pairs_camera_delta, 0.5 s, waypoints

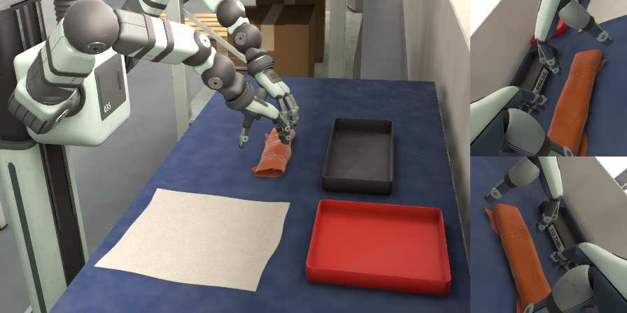R 60 -36 1325, 3 87 48, 95 -17 25, 80, tips 12 -7 104, 17 86 105, 4 85 106, -10 86 102. L 88 -85 1425, 0 92 40, -71 -28 64, 79, tips 12 7 104, 17 -85 105, 3 -85 106, -11 -86 102. Base. Camera 606, -4 -90 -43

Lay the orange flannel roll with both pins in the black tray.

R: position x=+12 y=-1 z=+2 rotation rx=+0.2 ry=+5.8 rz=+2.6 grip=+1 thumb thumb_x=+0 thumb_y=+0 thumb_z=+0 index index_x=+0 index_y=+0 index_z=+1 middle middle_x=+0 middle_y=+0 middle_z=+0 ring ring_x=+0 ring_y=+0 ring_z=+0 | L: position x=+9 y=+4 z=-7 rotation rx=-0.1 ry=-5.9 rz=-2.9 grip=-1 thumb thumb_x=+0 thumb_y=+0 thumb_z=+0 index index_x=+0 index_y=+0 index_z=+0 middle middle_x=+0 middle_y=+0 middle_z=+0 ring ring_x=+0 ring_y=+0 ring_z=+0 | base forward=+0 left=+0 turn_left=+0.0
